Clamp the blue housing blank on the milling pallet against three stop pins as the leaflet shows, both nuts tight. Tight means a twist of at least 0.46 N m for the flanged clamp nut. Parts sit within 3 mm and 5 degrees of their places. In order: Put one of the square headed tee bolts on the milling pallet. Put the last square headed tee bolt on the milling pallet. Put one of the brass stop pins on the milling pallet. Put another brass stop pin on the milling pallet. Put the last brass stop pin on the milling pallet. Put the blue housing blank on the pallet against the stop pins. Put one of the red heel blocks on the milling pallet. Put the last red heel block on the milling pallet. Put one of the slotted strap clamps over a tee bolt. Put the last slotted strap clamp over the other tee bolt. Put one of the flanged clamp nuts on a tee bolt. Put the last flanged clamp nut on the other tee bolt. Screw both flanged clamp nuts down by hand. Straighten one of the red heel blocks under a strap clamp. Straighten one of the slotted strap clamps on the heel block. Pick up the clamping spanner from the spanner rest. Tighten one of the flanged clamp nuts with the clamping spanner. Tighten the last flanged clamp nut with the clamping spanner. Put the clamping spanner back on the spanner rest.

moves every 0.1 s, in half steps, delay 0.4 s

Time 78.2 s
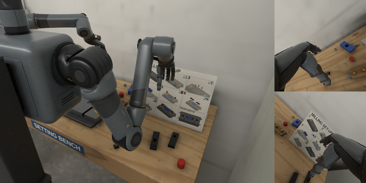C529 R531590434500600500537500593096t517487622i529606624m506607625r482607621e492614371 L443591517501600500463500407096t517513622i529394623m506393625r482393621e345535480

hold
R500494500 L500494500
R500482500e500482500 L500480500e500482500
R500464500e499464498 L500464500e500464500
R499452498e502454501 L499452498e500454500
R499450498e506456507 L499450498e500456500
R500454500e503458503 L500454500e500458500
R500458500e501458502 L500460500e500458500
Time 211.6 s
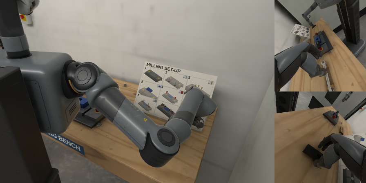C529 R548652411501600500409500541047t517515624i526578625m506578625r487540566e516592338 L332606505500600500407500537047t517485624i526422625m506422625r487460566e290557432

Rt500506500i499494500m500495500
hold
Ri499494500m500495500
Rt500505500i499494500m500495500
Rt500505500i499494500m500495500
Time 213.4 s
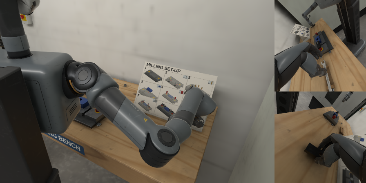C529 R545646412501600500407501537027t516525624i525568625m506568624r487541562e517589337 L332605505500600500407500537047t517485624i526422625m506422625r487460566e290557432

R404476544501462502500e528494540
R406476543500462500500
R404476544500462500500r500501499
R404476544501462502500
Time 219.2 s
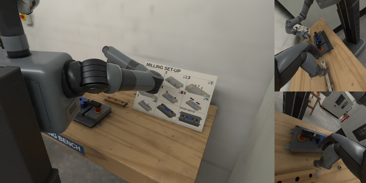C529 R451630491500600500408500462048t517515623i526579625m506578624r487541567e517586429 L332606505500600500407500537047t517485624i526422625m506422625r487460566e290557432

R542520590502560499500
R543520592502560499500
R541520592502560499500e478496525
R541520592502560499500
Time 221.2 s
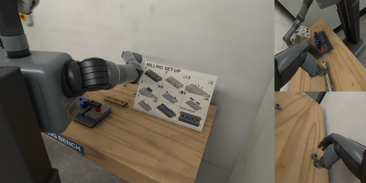C529 R479642553499600500435499576045t517516623i526577625m506577624r487541567e496583448 L332606505500600500407500537047t517485624i526422625m506422625r487460566e290557432

R500412500500486500500t500503500i500499500m500498500
R500418500498488501500t500510498i500495499m500494499r500500498e494448514
R499434498498490501500t500503500i500499500m500499500r500501500e493456512
R502454499500492500500t500497501i500501501m500502501
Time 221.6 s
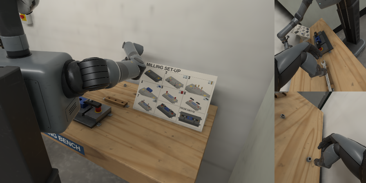C529 R479625552500600501428499569036t517521623i526573624m506573624r487541566e498576449 L332606505500600500407500537047t517485624i526422625m506422625r487460566e290557432

R502478499t500494501r500500501
Rm500502500
hold
R500500500
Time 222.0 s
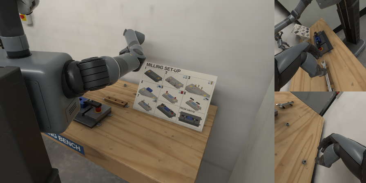C529 R479609552499600500422499563028t517526623i526570624m506570624r487540566e496567451 L332606505500600500407500537047t517485624i526422625m506422625r487460566e290557432

hold
R500510500e500510500 L500510500e500508500
R500526500e500526500 L500526500e500524500
R500542500e500542500 L500540500e500540500
R500550500e500548500 L500550500e500546500
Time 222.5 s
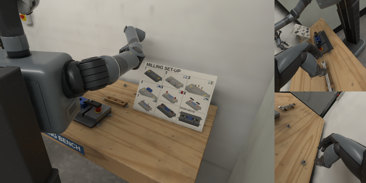C529 R480607552499600500421499562035t517521624i526573625m506573624r487540566e496567452 L332606505500600500407500537047t517485624i526422625m506422625r487460566e290557432

R500552500e500546500 L500552500e500546500
R500544500e500542500 L500546500e500542500
R500538500e500540500 L499538498e500540500
R499528498e501536502 L499528498e502538499
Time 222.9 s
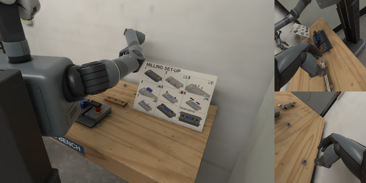C529 R480614552499600500421499562035t517521624i526572625m506573624r487540566e496575452 L332612505500600500407500537047t517485624i526422625m506422625r487460566e290564432

Re500524500 L502514499e502524501
R500502500
hold
hold
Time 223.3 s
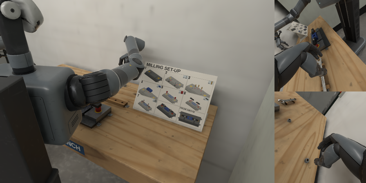C529 R480624552499600500421499562035t517521624i526572625m506573624r487540566e496584452 L332622504500600500407500537047t517485624i526422625m506422625r487460566e290573432

hold
R500522500
R500544500
R502568499 L500500500
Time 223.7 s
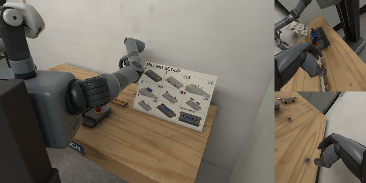C529 R480624552499600500421499562035t517521624i526572625m506573624r487540566e496585452 L332623505500600500407500537047t517485624i526422625m506422625r487460566e290574432

R502582499499500498500
R502572501
R500550500
R500524500
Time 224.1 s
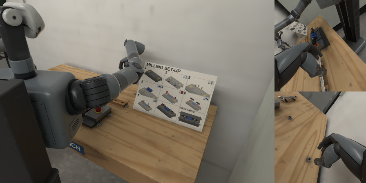C529 R480631552499600500421499562035t517521624i526572625m506573624r487540566e495588451 L332623505500600500407500537047t517485624i526422625m506422625r487460566e290574432

hold
hold
hold
R498516501500498500500
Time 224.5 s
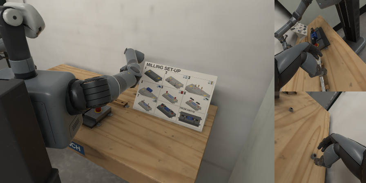C529 R480644552500600500421500562035t517521624i526572625m506573624r487540566e492592452 L332623505500600500407500537047t517485624i526422625m506422625r487460566e290574432

R496532501
R497536503501498502500
R499532502
R500520500
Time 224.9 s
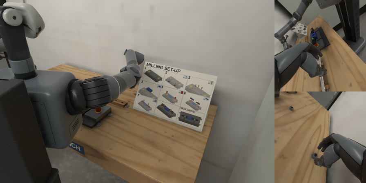C529 R480646552500600500421500561035t517521624i526572625m506573624r487540566e491593452 L332623505500600500407500537047t517485624i526422625m506422625r487460566e290574432

hold
hold
hold
hold
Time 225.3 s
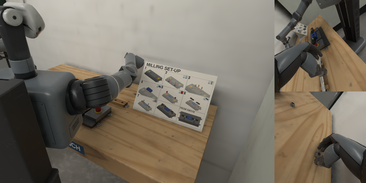C529 R479653553499600500420499561035t517521624i526572625m506573624r487540566e486593454 L332623505500600500407500537047t517485624i526422625m506422625r487460566e290574432

hold
Rt500506500i499493499m500496500
hold
Rm500496500
Rt500504500i500496500m500496500
Rt500504500i500497500m500496500
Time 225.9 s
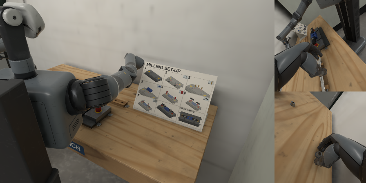C529 R479653553499600500421499561033t517522624i526571625m506572624r487540566e486593454 L332623505500600500407500537047t517485624i526422625m506422625r487460566e290574432

Ri500497500m500496500
Rt500504500i500496500m500496500
Rt500504500m500496500
Rt500502500i500498500m500496500
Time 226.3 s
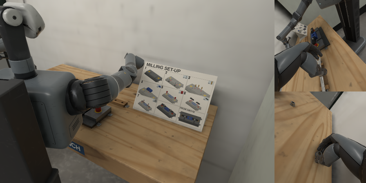C529 R479653553499600500421499561021t517528624i525564624m506567624r487540566e486593454 L332623505500600500407500537047t517485624i526422625m506422625r487460566e290574432

Rt500499500i500501500m500498500
Rt501510497i500496498m500497498r500500499
Rt502519493i499491497m500493496r500500497
Rt501516495i499493498m500494497
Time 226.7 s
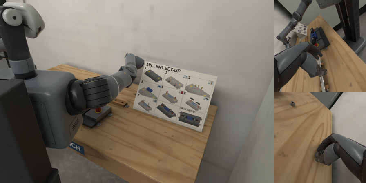C529 R479653553499600500421499561015t517530624i525562625m506562625r487540566e486593454 L332623505500600500407500537047t517485624i526422625m506422625r487460566e290574432

Rt501515495i499493498m500493497r500500497
R500488500t501516495i499492498m500491497r500500497
R500468500
R500442500r500500497
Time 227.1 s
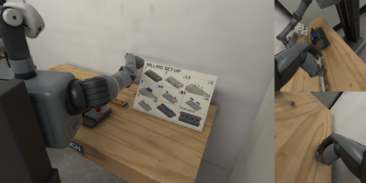C529 R479653553499600500421499561011t518534623i525561624m506562624r487540564e486593454 L332623505500600500407500537047t517485624i526422625m506422625r487460566e290574432

R499418498t501517494i499491497m500491496e537476490
R499404498m500490496r500501497
R501404498t501518494
R500416500r500501498
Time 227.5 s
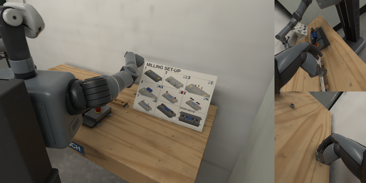C529 R479646553499600500421499561011t518534623i525560624m506562624r487540561e490592453 L332623505500600500407500537047t517485624i526422625m506422625r487460566e290574432

R498440501t501519493m500490495r500501498
R500462500i499490496
Rt501520493m500489495r500501499
R500496500
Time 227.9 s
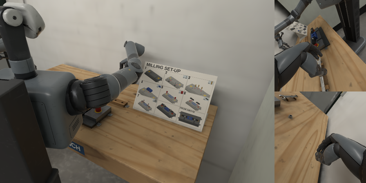C529 R479626553499600500420499561011t518534623i525560624m506562624r487541558e494585452 L332623504500600500407500537047t517485624i526422625m506422625r487460566e290574432

hold
Rt502521492
R499498498t502522492m500488495 L500498500
R501490498t502523491i499490497e504488499 L500490500e500490500
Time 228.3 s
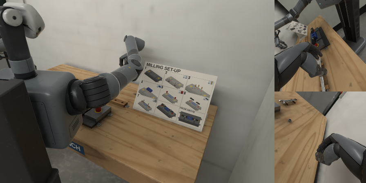C529 R479621553499600500421499561011t517534623i525559624m506562624r486543556e494583453 L332623505500600500407500537047t517485624i526422625m506422625r487460566e290574432

R502480499e502476499 L499478498e500478500
R500468500e500470500 L499468498e500470500
R499460498e498468501 L499460498e500468500
R500452500e498458501 L500454500e500460500
R500458500e498456501 L499458498e500458500
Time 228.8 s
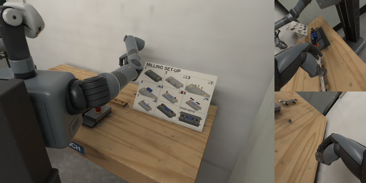C529 R479620553499600500420499561011t517534623i525560624m506562624r486543556e495580453 L332622505500600500407500537047t517485624i526422625m506422625r487460566e290572432

R500460500e500460500 L500460500e500460500
R500464500e500464500 L500464500e500464500
R500462500e500464500 L500464500e500464500
R500466500e500466500 L500466500e500468500
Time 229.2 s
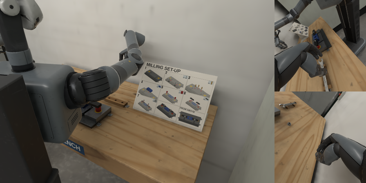C529 R479611553499600500420499561010t517534623i525560624m506562624r486543556e494571453 L332613505500600500407500537047t517485624i526422625m506422625r487460566e290564432

R499470498e502470499 L500470500e500470500
R499466498e502466499 L502466499e500464500
R500458500e500458500 L502458499e500458500
R500462500e500462500 L499462498e498460501
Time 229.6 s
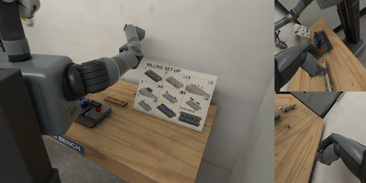C529 R479603553499600500420499561010t517534623i525560624m506562624r486543556e494564453 L332604505500600500407500537047t517485624i526422625m506422625r487460566e291556432

R500462500e500462500 L499464498e498462499
R500460500e500460500 L500460500e498464501
R500460500e500460500 L500460500e500462500
R500460500e500462500 L500460500e500460500
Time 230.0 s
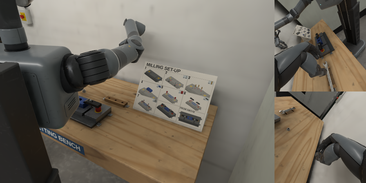C529 R479595553499600500420499561010t517534623i525560624m506562624r486543556e494555453 L332596505500600500407500537047t517485624i526422625m506422625r487460566e290548432

R500466500e499468498 L500466500e499464498
R501466498e500466500 L499466498e500468500
R499462498e500460500 L500462500e500462500
R500456500t501521492i499489496m500487494e500456500 L500456500e500456500
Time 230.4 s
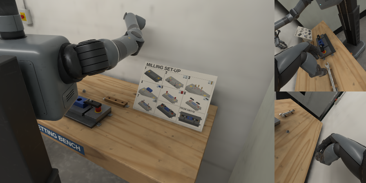C529 R479586553499600500420499561010t517534623i525560624m506562624r486543556e494547453 L332588505500600500407500537047t517485624i526422625m506422625r487460566e291539432

R500458500e500460500 L500458500e500458500
R502464499e500466500 L499466498e498466501
R500466500e500466500 L500468500e498466501
R500472500e502466499 L500472500e498462501
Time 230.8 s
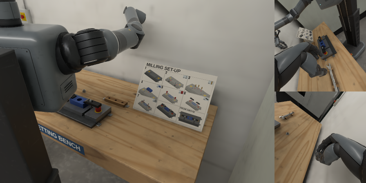C529 R479578553499600500420499561010t517534623i525560624m506562624r486543556e494538453 L332580505500600500407500537047t517485624i526422625m506422625r487460566e291531432

R500482500e502476499 L500482500e498470499
Le499488498
L502498499
hold
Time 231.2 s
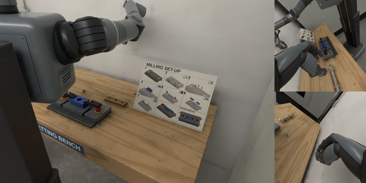C529 R479570553499600500420499561010t517534623i525560624m506562624r486543556e494531453 L332572505500600500407500537047t517485624i526422625m506422625r487460566e291523432

hold
hold
R490510478500486500500
R479524454500470500500
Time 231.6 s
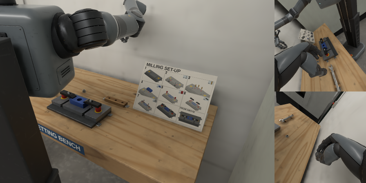C529 R479569553499600500420499561010t517534623i525560624m506562624r486543556e494529453 L332571504500600500407500537047t517485624i526422625m506422625r487460566e290521432

R469540434500454500500
R463548419500442500500
R459552412500438500500
R456554411498436501500
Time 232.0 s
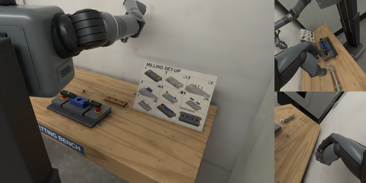C529 R477571550499600500416499555010t517534623i525560624m506562624r486543556e498533450 L332571505500600500407500537047t517485624i526422625m506422625r487460566e290521432

R456552411498436499500
R456552411498436499500e512528482
R456554411498436501500e510526483
R456554411498436501500
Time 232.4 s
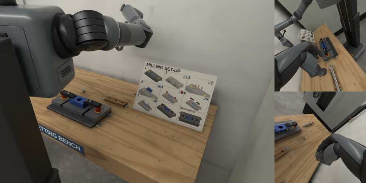C529 R470581532500600501401500515010t517534623i525560624m506562624r486543556e505543444 L332571505500600500407500537047t517485624i526422625m506422625r487460566e290521432

R456556409498434501500
R459554412498436501500
R456554411498436501500
R456554411498436499500
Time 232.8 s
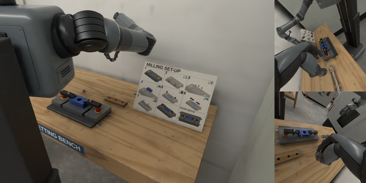C529 R460593513500600501405501468010t517534623i525560624m506562624r486543556e507549440 L332571505500600500407500537047t517485624i526422625m506422625r487460566e290521432

R457552412498438499500
R457552412500438500500e491518496
R456554411500436500500e493500506
R459552414500440500500e488502510
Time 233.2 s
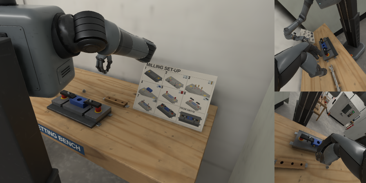C529 R451605494500600501431501427010t517534623i525560624m506562624r486543556e506556437 L332571505500600500407500537047t517485624i526422625m506422625r487460566e290521432

R464548423498446501500e484508509
R469542436498454501500e483498513
R483530463500474500500e489494512
R494520485500490500500t503521492m500486493 L500500500
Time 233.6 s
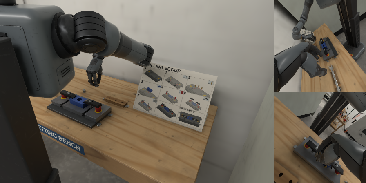C529 R441617475501600501473501404010t517534623i525560624m506562624r486543556e504558437 L332571504500600500407500537047t517485624i526422625m506422625r487460566e290521432

hold
hold
R500500500
R500500500
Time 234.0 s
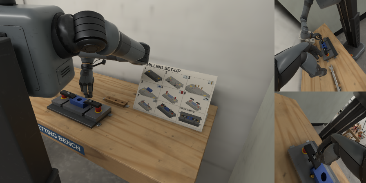C529 R436625463501600501500501400010t517534623i525560624m506562624r486543556e502558439 L332571504500600500407500537047t517485624i526422625m506422625r487460566e290521432

R500502500
R501510504
R502518506
R501518504
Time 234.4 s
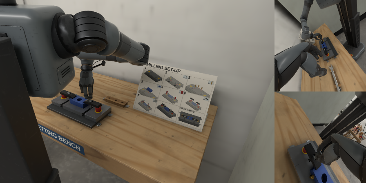C529 R436626463500600501500501400010t518534623i525560624m506562624r486543556e502559439 L332571505500600500407500537047t517485624i526422625m506422625r487460566e290521432

R500514500
R500508500
hold
hold
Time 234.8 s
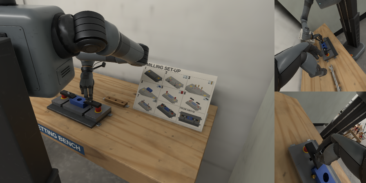C529 R436629464500600501500501400010t518534623i525560624m506562624r486543556e501560439 L332571505500600500407500537047t517485624i526422625m506422625r487460566e290521432

hold
R502502499500516500500
R502502499500536500500
R502502499500556500500
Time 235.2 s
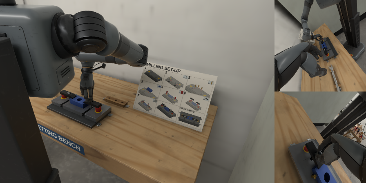C529 R436630464500600501500501400010t518534623i525559624m506562623r486543556e500560439 L332570504500600500407500537047t517485624i526422625m506422625r487460566e290521432

R501502498500570500500t501521492m500488495
R501502498500578500500
R501502498500580500500
R502502499502580501500
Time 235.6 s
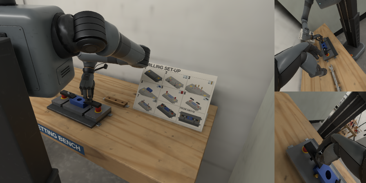C529 R436630464501600500476501403010t518534623i525559624m506562623r486543556e504561436 L332571504500600500407500537047t517485624i526422625m506422625r487460566e290521432

R502502499502580501500e550496440
R501502498500580500500
R502502499500580500500
R502502499501580502500
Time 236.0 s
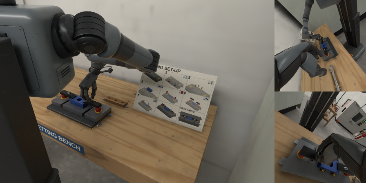C529 R436630464501600501427501432010t517534623i525559624m506562624r486543556e514563424 L332571505500600500407500537047t517485624i526422625m506422625r487460566e290521432

R499502498501580502500
R499502498500580500500
R499502498500578500500
R499504498502578499500e490546420
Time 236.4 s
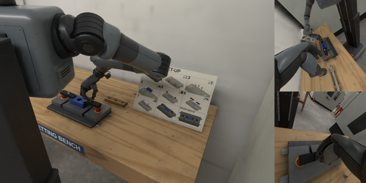C529 R436630463501600500401501485010t517534623i525559624m506562624r486543556e523562411 L332570505500600500407500537047t517485624i526422625m506422625r487460566e290521432

R498502501502578499500
R498502501502580499500
R498502501502580499500
R500502500502580499500
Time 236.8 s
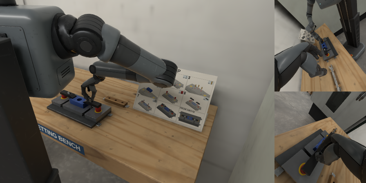C529 R436630463501600500409501542010t517534623i525559624m506562624r486543556e524567396 L332570505500600500407500537047t517485624i526422625m506422625r487460566e290521432

R501502502500580500500
R499502502500580500500
R499502502502578499500
R501502502502564499500
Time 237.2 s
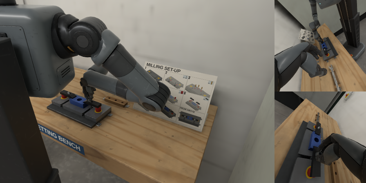C529 R435630463500600500448500585010t517534623i525559624m506562624r486543556e512583379 L332570504500600500407500537047t517485624i526422625m506422625r487460566e290521432

R501502502499546498500
R501500502499526498500
R502498501
R502496499
